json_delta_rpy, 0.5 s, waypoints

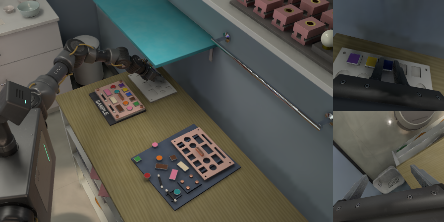R 416 -451 257, 0 0 -100, 0 100 0, 110. L 613 750 29, 67 28 -68, 39 -92 1, 25. Base. Camera 421 -803 1289, 10 71 -69, 99 -14 0

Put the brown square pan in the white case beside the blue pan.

{"right": {"position": {"x": 0.2, "y": 0.0, "z": -0.1}}, "left": {"position": {"x": 0.2, "y": 0.3, "z": 6.4}, "rotation": {"roll": -0.1, "pitch": 0.1, "yaw": 0.0}, "grip": 0.36}}
